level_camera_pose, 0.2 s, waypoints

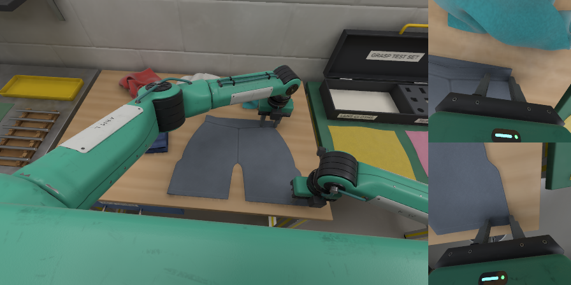R 266 614 187, 0 100 1, 100 0 -9, 42. L 209 617 482, 0 100 0, 100 0 -9, 42. Base. Head 5 57. Camera 1433, 0 84 54, 100 0 0
R566653297500600501600500491042 L552654371500600500600500491042 B500500500 E500500

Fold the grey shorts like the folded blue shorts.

R566654297 L552655371500600500600500491042
